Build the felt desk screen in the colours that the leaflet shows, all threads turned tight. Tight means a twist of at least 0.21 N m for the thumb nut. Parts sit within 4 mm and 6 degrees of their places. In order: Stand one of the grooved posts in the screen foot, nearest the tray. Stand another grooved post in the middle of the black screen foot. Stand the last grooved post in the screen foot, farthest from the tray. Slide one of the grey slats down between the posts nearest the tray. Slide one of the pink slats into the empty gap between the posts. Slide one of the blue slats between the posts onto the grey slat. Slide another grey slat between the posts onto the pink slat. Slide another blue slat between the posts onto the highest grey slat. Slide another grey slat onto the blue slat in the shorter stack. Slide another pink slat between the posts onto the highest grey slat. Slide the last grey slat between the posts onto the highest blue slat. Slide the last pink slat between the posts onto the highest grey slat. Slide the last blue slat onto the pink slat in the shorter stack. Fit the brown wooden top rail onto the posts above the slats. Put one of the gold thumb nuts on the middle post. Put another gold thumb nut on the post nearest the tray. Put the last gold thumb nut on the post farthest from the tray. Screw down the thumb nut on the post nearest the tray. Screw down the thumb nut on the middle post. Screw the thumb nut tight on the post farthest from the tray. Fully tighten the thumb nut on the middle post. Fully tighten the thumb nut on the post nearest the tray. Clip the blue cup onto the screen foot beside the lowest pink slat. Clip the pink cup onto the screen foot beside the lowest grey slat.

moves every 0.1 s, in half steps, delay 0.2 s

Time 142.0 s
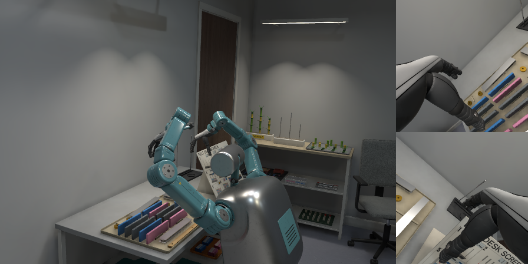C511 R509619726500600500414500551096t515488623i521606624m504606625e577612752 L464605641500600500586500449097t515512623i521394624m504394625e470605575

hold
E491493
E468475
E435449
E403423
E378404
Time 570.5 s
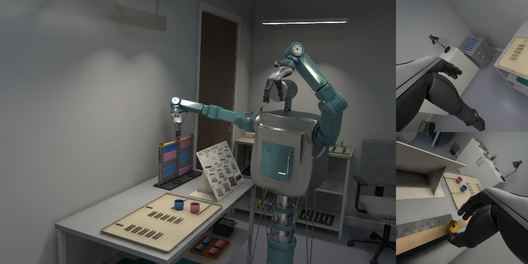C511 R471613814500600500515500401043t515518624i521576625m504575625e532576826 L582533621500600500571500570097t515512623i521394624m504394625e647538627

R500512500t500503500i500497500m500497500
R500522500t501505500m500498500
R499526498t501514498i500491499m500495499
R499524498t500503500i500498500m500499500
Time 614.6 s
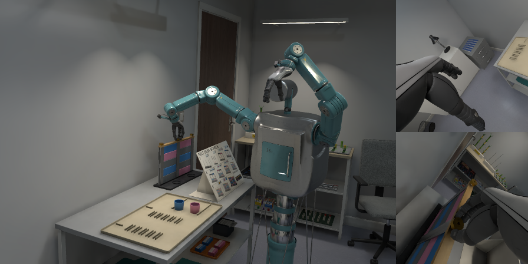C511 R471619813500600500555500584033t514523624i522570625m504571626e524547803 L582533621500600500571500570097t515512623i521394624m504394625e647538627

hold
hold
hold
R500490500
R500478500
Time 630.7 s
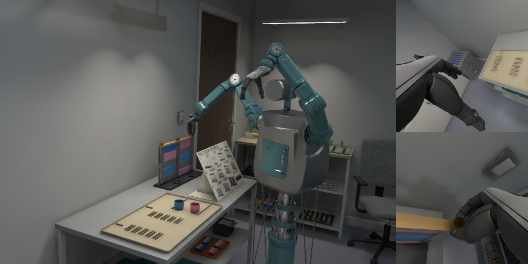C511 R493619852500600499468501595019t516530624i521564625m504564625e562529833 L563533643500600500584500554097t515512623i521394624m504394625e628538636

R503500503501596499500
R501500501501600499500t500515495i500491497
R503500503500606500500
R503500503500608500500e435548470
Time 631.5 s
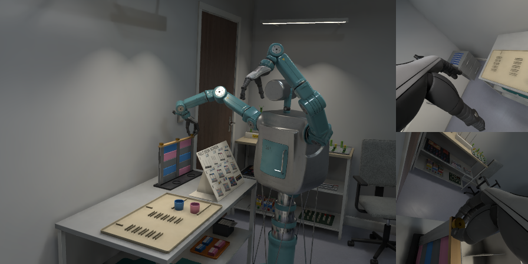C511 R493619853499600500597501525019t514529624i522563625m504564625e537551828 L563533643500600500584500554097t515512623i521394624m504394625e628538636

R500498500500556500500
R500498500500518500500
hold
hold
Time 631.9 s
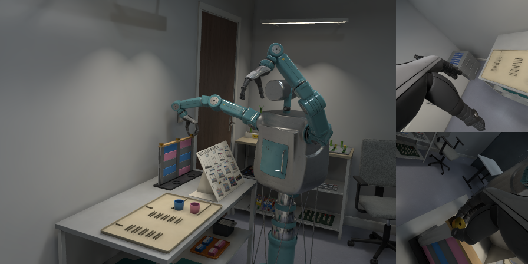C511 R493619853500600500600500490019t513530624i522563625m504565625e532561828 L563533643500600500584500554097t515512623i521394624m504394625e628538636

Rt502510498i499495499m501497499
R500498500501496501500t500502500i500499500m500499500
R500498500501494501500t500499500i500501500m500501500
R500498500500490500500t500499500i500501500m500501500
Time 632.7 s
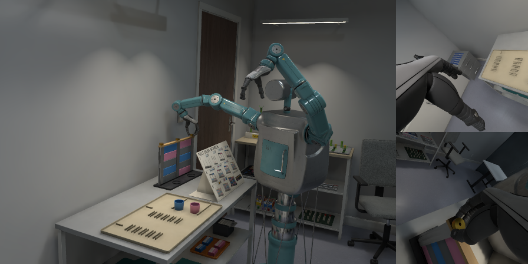C511 R493619853499600500600501508025t513527624i522566625m504567625e534557828 L563533643500600500584500554097t515512623i521394624m504394625e628538636

R501498499500390500500t501496500i499505500
R501500499500388500500
R501500499500388500500t501500500e563438516
R501500499500388500500
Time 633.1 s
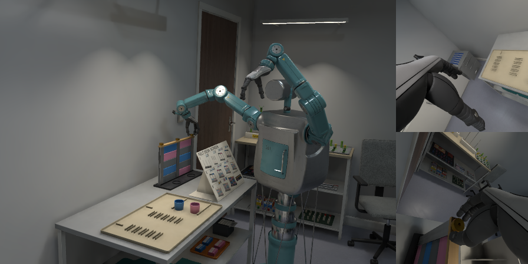C511 R493618853500600500559501581035t514522624i521572625m504572625e543543830 L563533643500600500584500554097t515512623i521394624m504394625e628538636

R503500497500388500500
R503502497500388500500e579466534
R501500499500390500500
R501500499500390500500
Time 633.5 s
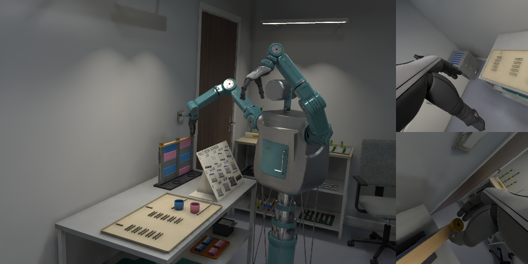C511 R493618853500600500490500600036t515521624i521572625m504572625e559533835 L563533643500600500584500554097t515512623i521394624m504394625e628538636

R501502499499388501500e583502544
R501500499499390501500
R500500500500404500500
R499500501500418500500e551546551
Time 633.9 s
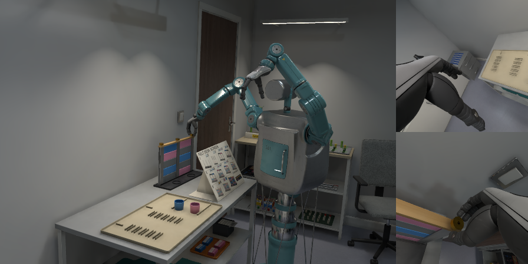C511 R494619853500600499421501561036t515521624i521572625m504572625e576533844 L563533643500600500584500554097t515512623i521394624m504394625e628538636

R499500501500426500500e549574563
R499500501500430500500
R501500501500434500500
R500500500500434500500
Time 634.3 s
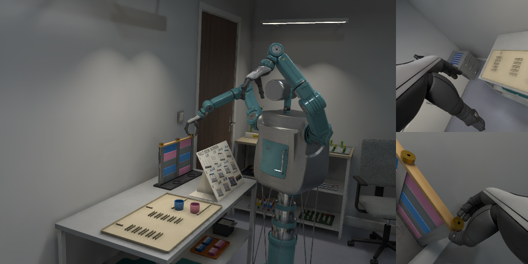C511 R494619853500600499400500510036t515521624i521572625m504572625e586547856 L563533643500600500584500554097t515512623i521394624m504394625e628538636

R500500500501430499500
R500500500503426500500
R500500500501420501500
R500498500500414500500
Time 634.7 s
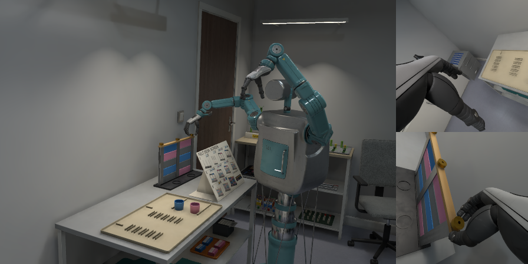C511 R494619853501600500411501454036t515521624i521572625m504572625e586564863 L563533643500600500584500554097t515512623i521394624m504394625e628538636

R499500501500408500500
R499500501501402501500
R499500501503402500500
R500500503501408499500
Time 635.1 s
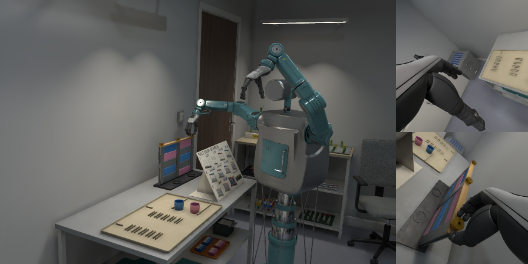C511 R494618853500600500452500412036t515521624i521572625m504572625e571574861 L563533643500600500584500554097t515512623i521394624m504394625e628538636

R501504501501434499500
R501506501501460499500
R501502501
R501502501501494499500
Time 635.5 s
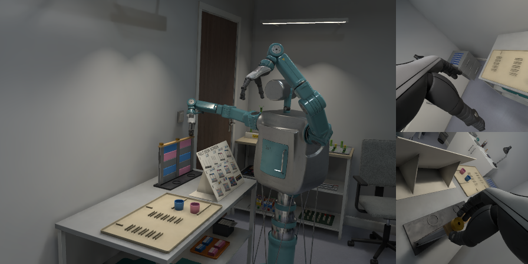C511 R494619853500600499502499400036t515521624i521572625m504572625e555578854 L563533643500600500584500554097t515512623i521394624m504394625e628538636

hold
R500500500
Rt500502500i500498500m500498500
R500500500500502500500t500505500i500495500m500495500
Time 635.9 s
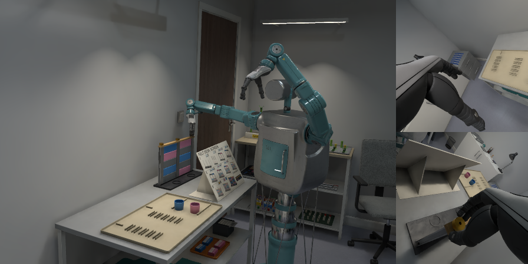C511 R494619853500600500503500400036t515521624i521572625m504572625e554579854 L563533643500600500584500554097t515512623i521394624m504394625e628538636

R499500501500504500500
Rt500504500i500495500m500495500
R500500500501502501500t500504500i500495500m500495500
R501500501500506500500i500499500m500495500
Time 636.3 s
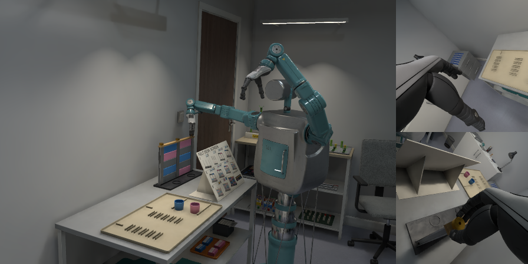C511 R494619853500600500501500400026t515526624i521568625m504567625e554579854 L563533643500600500584500554097t515512623i521394624m504394625e628538636

R501500501500512500500t500504500i500501500m500499500
R501502501500520500500t500504500
R501502501500532500500t500501500i500497500m500498499
R500500500501564499500t501505498i500492498m501494498
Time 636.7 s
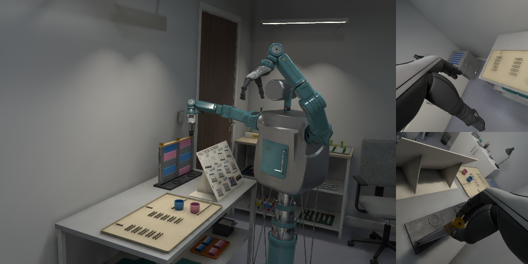C511 R494619853500600500493500400023t515529624i521568626m504566626e557578856 L563533643500600500584500554097t515512623i521394624m504394625e628538636

R500500500501596499500t501511496i500489497m501492497
R503500500499608501500t502514496i499488497e612456531
R501500501499606501500i499489497
R501498501499596501500
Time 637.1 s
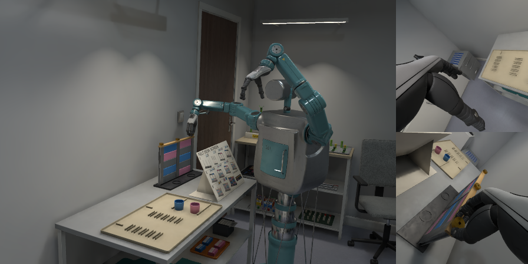C511 R494619853501600501431501428019t515531624i522566626m504564625e575571862 L563533643500600500584500554097t515512623i521394624m504394625e628538636

R501498501500586503500
R501500501501580501500
R501500501500576500500
R500498503500570500500e487396450
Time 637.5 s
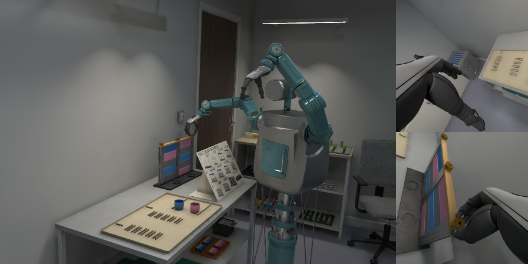C511 R494619853501600500403501475019t515531624i522566626m504564625e587557861 L563533643500600500584500554097t515512623i521394624m504394625e628538636

R500498503500564500500
R500498503501564501500
R501498501501568501500e429394392
R501500501500572500500e429422397
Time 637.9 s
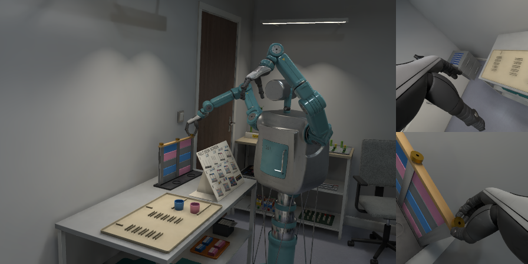C511 R494619853501600500403501524019t516530624i522566626m504563625e581536848 L563533643500600500584500554097t515512623i521394624m504394625e628538636

R500500500500576500500e452470447
R500500503500580500500e472510496
R500500503500590500500e472536526
R500500503501600499500e458546525
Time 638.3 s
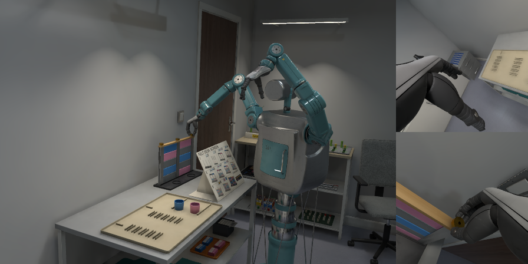C511 R494619853500600499435501576019t516530624i522566626m504563625e570527836 L563533643500600500584500554097t515512623i521394624m504394625e628538636

R500498503501602499500m500497500
R500498503501600499500
R500498503501600499500
R500500503501602499500
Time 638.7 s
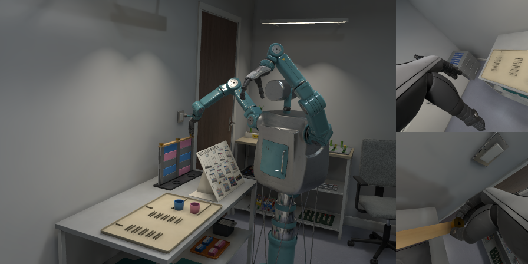C511 R493619853500600499504501600019t515530624i522565625m504563625e558535836 L563533643500600500584500554097t515512623i521394624m504394625e628538636

R500500503501606499500
R501498504500608500500t503515496e431542465
R501498504501610501500
R500498503503610500500
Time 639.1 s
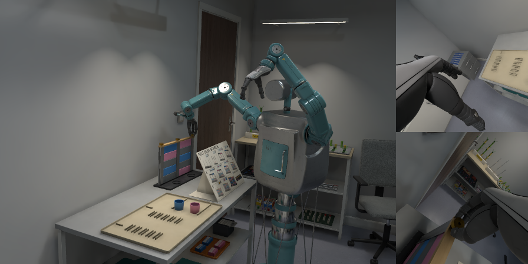C511 R493619853500600499573501568019t515529624i522565625m504563626e544543830 L563533643500600500584500554097t515512623i521394624m504394625e628538636

R500500503500610500500
R501500504500610500500
R501498504500578500500
R500498503500534500500
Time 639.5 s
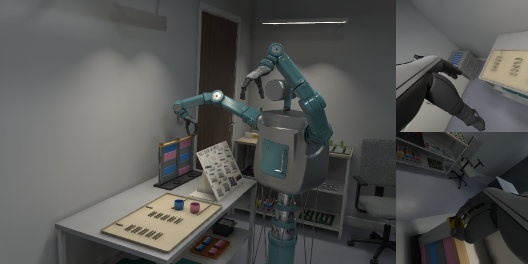C511 R493619853500600500600500496019t514530624i522565625m504563626e534558828 L563533643500600500584500554097t515512623i521394624m504394625e628538636

hold
hold
Rt504513496i499491497
R500498503500498500500t502506498i499496499m500498499
R500498503500494500500t500499500i500501500m500501500
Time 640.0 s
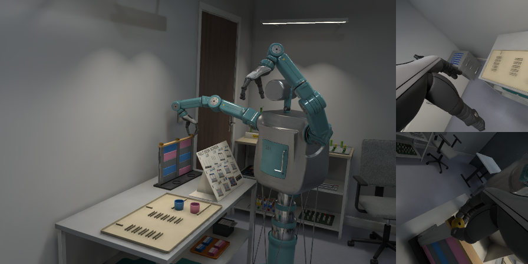C511 R493619853500600500599500489019t514530624i522565625m504563626e532562828 L563533643500600500584500554097t515512623i521394624m504394625e628538636

R500498503501488501500t500499500
R501498501501476501500t500498500i500502500m500502500
R500498500500462500500t500498500i500502500m500502500
R499498501500432500500t500496500i500504500m500504500e520446493
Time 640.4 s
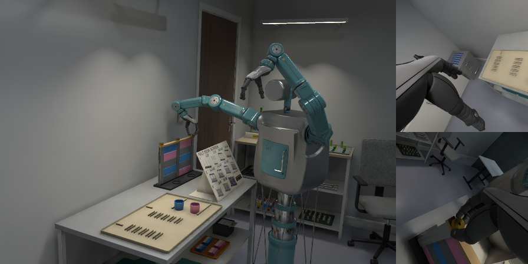C511 R493619853499600500600501498023t514528624i522567626m504565626e533560828 L563533643500600500584500554097t515512623i521394624m504394625e628538636

R499498499500404500500t500493500i500505500m500508500
R501498499500390500500t501495500m500506500
R501500499500388500500m500504499
R501500499500388500500e563438519
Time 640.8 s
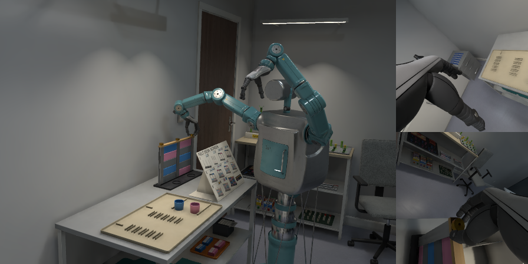C511 R493618853500600500582500557035t514522624i522571626m504572626e540547829 L563533643500600500584500554097t515512623i521394624m504394625e628538636

R501500499500388500500
R501500499500388500500
R501500499500388500500e581466532
R501500499500388500500
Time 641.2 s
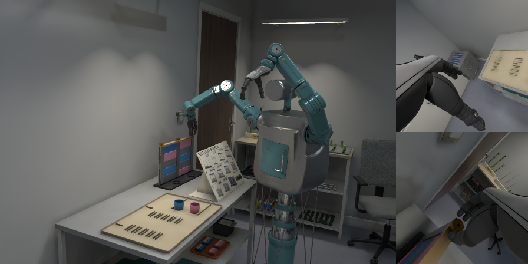C511 R493618853500600500503500600036t515521624i522572626m504573625e554536834 L563533643500600500584500554097t515512623i521394624m504394625e628538636

R501500499499388501500
R501500499499388501500e583500544
R501502499500392500500
R500500500500404500500
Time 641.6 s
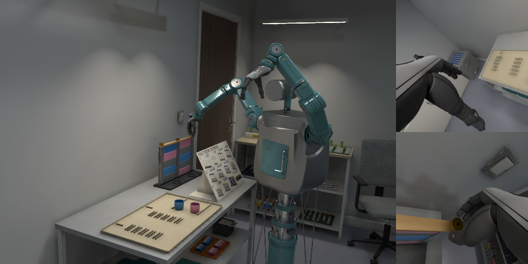C511 R494618853500600499436501576036t515521624i522572626m504573625e572533843 L563533643500600500584500554097t515512623i521394624m504394625e628538636

R500500500500416500500e553546549
R499498501500426500500e549570561
R500500500500430500500
R500500500500432500500
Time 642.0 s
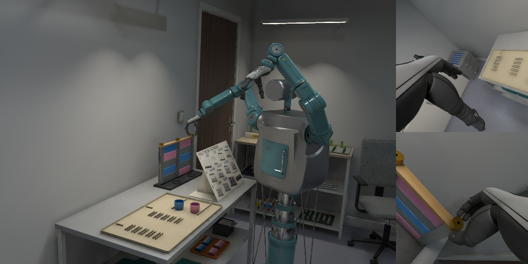C511 R494618853500600500403500523036t515521624i522572626m504573625e584542853 L563533643500600500584500554097t515512623i521394624m504394625e628538636

R500500500500434500500
R500500500500432500500
R500500500500426500500
R499500501501420501500
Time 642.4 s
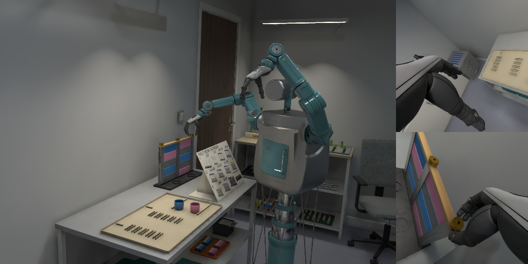C511 R494618853501600499405500468036t515521624i522572626m504573625e587560862 L563533643500600500584500554097t515512623i521394624m504394625e628538636

R499500501501414501500
R499500501503406500500
R499500501503400500500
R500500503501402499500
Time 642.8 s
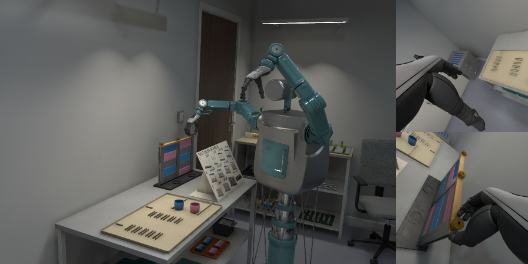C511 R494618853500600500436500423036t515521624i522572626m504573625e576573863 L563533643500600500584500554097t515512623i521394624m504394625e628538636

R501500501501410499500
R500504500501434499500
R500504500501462499500
R501504501501484499500
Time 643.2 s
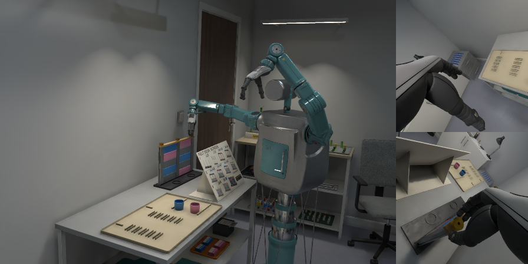C511 R494618853500600499494499400036t515521624i522572626m504573625e557578856 L563533643500600500584500554097t515512623i521394624m504394625e628538636

hold
hold
hold
Rt500503500i499496500m500498500
R501500501500502500500t500505500i499494500m500495500
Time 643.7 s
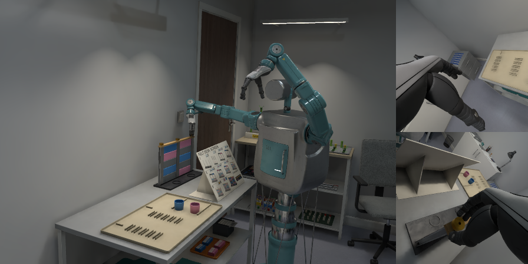C511 R494619853500600500501500400036t515521624i522572626m504573625e554579854 L563533643500600500584500554097t515512623i521394624m504394625e628538636

Rt500505500i500494500
R500500500500504500500t500505500i500494500m500495500
R500500500501508499500t500504500i500499499m500495500
R500500500500512500500t500504500m500495500
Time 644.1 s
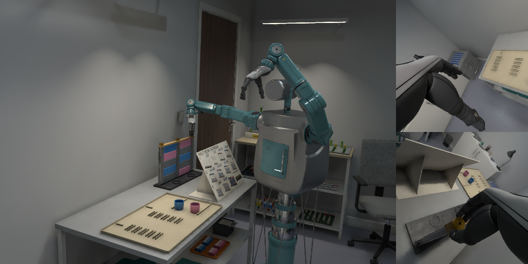C511 R494619853500600500499500400025t515527624i521567626m504567625e555578855 L563533643500600500584500554097t515512623i521394624m504394625e628538636

R501500501500520500500t500504500m500495500
R501500501500536500500t500501500m501501500
R500500500501568501500t500504499i500496499m501498499
R500500500501596501500t501510497i500492498m501496498
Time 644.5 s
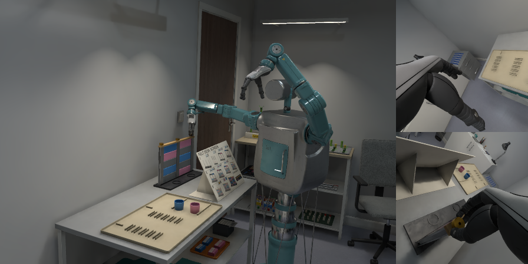C511 R494619853501600500483500401022t515529625i521568625m504565626e560577857 L563533643500600500584500554097t515512623i521394624m504394625e628538636

R503500500500606500500t502514496i500489498m500494498e608454527
R501500499499604501500
R501498499499594501500t503513496m500494498
R501498499499584501500i499490497
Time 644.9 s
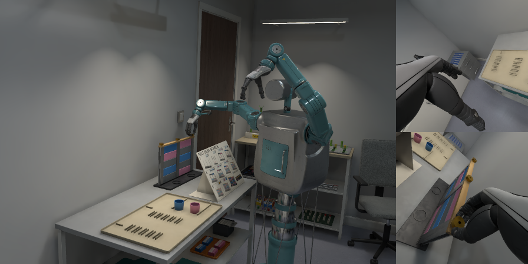C511 R494619853501600501422502437019t514531624i522566625m504564625e580568863 L563533643500600500584500554097t515512623i521394624m504394625e628538636

R500500500499578501500
R500498500500574500500
R500498500500570500500e483392445
R500498500501566501500
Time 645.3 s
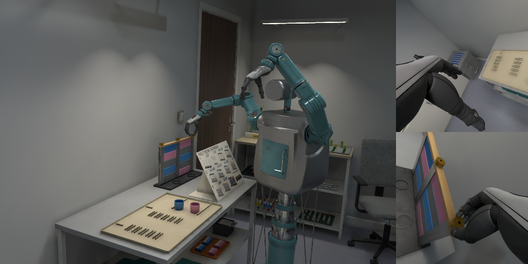C511 R494619853501600500400501496019t515531624i522566625m504564625e587552859 L563533643500600500584500554097t515512623i521394624m504394625e628538636

R500498500501566501500
R500498500500568500500e433406399
R499500499500572500500e444446426
R499500499500580500500e466492477
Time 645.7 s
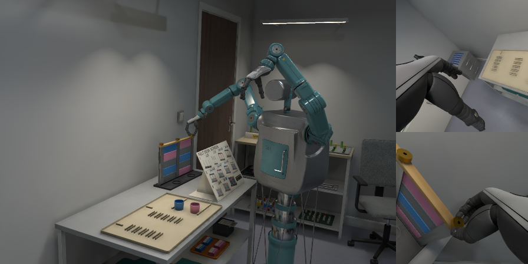C511 R494619853501600500410501544019t516531624i522566625m504563625e576529841 L563533643500600500584500554097t515512623i521394624m504394625e628538636

R499500501500588503500t502512496i499491497m500497499e477524516
R497500503500596503500t502514496i499490498e465544529
R497498503500602500500
R497498503500604500500i499492498
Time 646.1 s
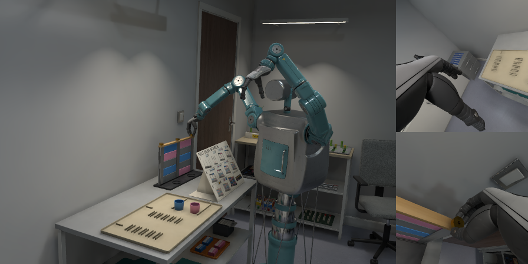C511 R494619853500600499456501590019t515530624i521565625m504563625e569532840 L563533643500600500584500554097t515512623i521394624m504394625e628538636

R499498501501604499500t503516495
R499498501500604500500
R498500504500606500500
R498498504500608500500e429542467
